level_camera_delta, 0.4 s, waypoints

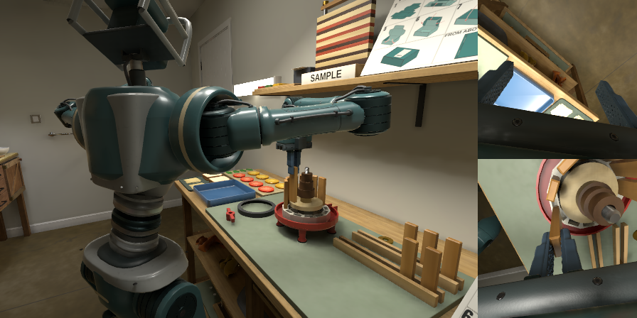R 179 210 818, 0 100 -1, 91 0 41, 11. L -381 108 1063, 0 100 0, -82 0 57, 110. Base. Camera 461, 0 20 98, 100 2 0

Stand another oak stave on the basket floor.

R488530512500501500489 L500500499 B500500501
